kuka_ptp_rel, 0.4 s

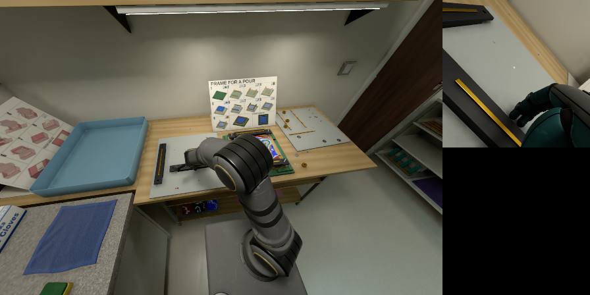R joints -41 24 -8 116 -64 17 91, 467 216 26, 0 0 -100, 100 3 0, 43, tips 13 12 104, 18 67 106, 3 67 105. Torso joints 584. Base. Head -9 49. Camera 17 148 653, 65 -10 -75, -15 -99 0

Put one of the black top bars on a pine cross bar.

PTP_REL {A1 -0.08, A2 0.08, A3 -0.10, A4 0.04, A5 -0.24, A6 -0.09, A7 0.28}
GRIP(42.3)
